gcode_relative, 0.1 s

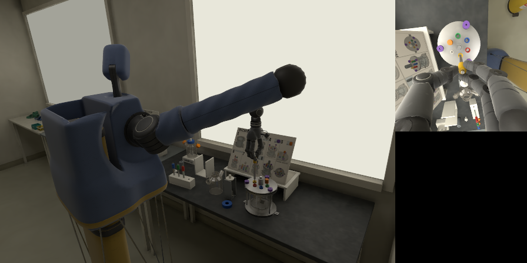R 662 -332 327, -4 -1 -100, -100 5 4, 3, tips 0 -16 176, 15 14 178, -15 6 177. Base. Camera -448 -1109 954, 63 71 -33, 73 -68 -6

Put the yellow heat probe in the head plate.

G91 G1 X-0.2 Y-0.3 Z-4.4 A0.0 B0.0 C0.0 S0.0
